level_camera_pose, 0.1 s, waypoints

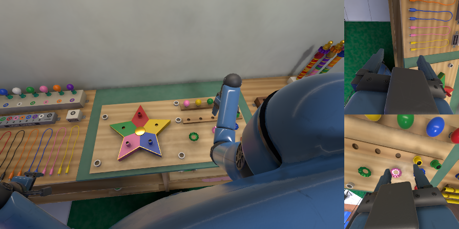R 267 720 513, 0 100 1, 88 -1 48, 62. L -536 659 100, -33 91 24, 15 -20 97, 94. Base. Camera 1617, 0 83 56, 100 0 0
R567680378500600501588499548062 L366665275467591524515480597094 B500500500

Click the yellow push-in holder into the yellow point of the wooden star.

R580689383500600500588500548062
